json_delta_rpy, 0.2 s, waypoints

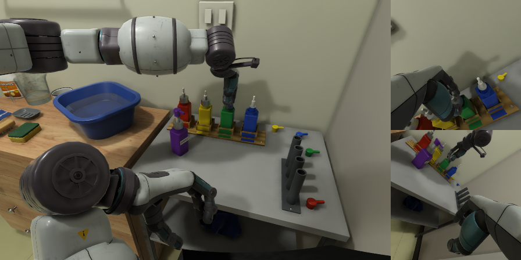R 376 -19 911, 0 -39 -92, 95 -29 13, 50, tips 22 23 154, 30 93 155, 6 93 154. L 859 68 936, 2 -1 -100, -98 -20 -1, 22, tips 21 -37 153, 31 -80 155, 5 -78 154. Base. Camera 163 -145 1306, 74 37 -57, 44 -90 -2

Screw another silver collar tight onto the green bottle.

{"right": {"position": {"x": 1.6, "y": 0.1, "z": -0.3}, "rotation": {"roll": 0.0, "pitch": 0.1, "yaw": 0.0}, "thumb": {"thumb_x": 0.1, "thumb_y": 0.0, "thumb_z": 0.1}, "index": {"index_x": 0.0, "index_y": -0.6, "index_z": 0.1}, "middle": {"middle_x": 0.0, "middle_y": 0.2, "middle_z": 0.1}}, "left": {"position": {"x": -0.1, "y": 1.1, "z": -13.0}, "rotation": {"roll": 0.2, "pitch": 0.4, "yaw": 0.0}, "grip": 0.06, "thumb": {"thumb_x": 4.1, "thumb_y": -35.9, "thumb_z": -14.0}, "index": {"index_x": -2.0, "index_y": 25.5, "index_z": -10.0}, "middle": {"middle_x": 1.5, "middle_y": 11.7, "middle_z": -4.8}}}
